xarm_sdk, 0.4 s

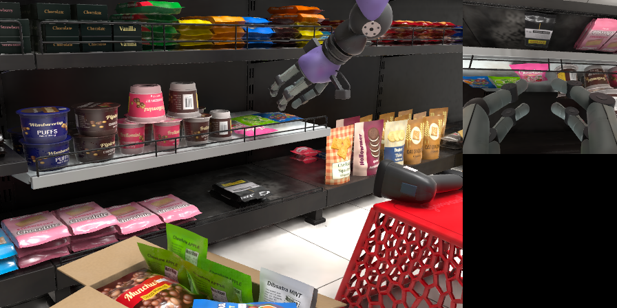R 712 -45 372, 75 10 -66, -13 99 0, 29, tips 18 -23 147, 18 23 147, -18 23 147, -18 -23 147. Camera -44 678 515, 77 -59 -25, -60 -80 1
arm.set_servo_cartesian([711.9, -45.0, 372.4, -180.0, 48.9, -172.7])
arm.set_gripper_position(196)
arm.move_thumb(18.1, -22.5, 146.8)
arm.move_index(18.4, 22.5, 146.6)
arm.move_middle(-18.4, 22.8, 146.9)
arm.move_ring(-18.4, -22.7, 146.8)

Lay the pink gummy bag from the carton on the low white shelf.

arm.set_servo_cartesian([674.7, -44.4, 379.8, -179.9, 46.0, -173.3])
arm.set_gripper_position(195)
arm.move_index(18.4, 22.4, 146.6)
arm.move_middle(-18.4, 22.9, 146.9)
arm.move_ring(-18.4, -22.8, 146.7)
